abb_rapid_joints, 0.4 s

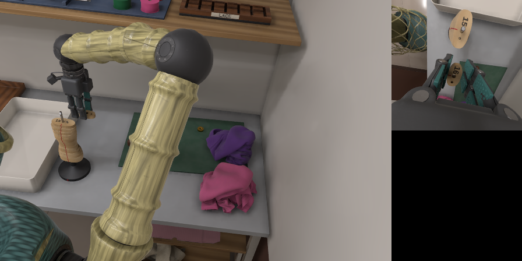R joints 146 15 51 106 -39 -66 -27, 621 46 317, 0 0 -100, 100 -5 0, 29. Torso joints 562. Base. Camera -204 -415 1058, 74 6 -67, 15 -99 8
MoveAbsJ [145.8,15.3,50.7,106.4,-39.0,-66.2,-27.1], vmax, fine, tool0;
g_MoveTo 29.1;
Set_torso [561.8];
Set_base [0.0,0.0,0.0];

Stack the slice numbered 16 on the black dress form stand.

MoveAbsJ [145.7,13.6,52.7,104.1,-37.6,-67.8,-27.5], vmax, fine, tool0;
g_MoveTo 21.0;
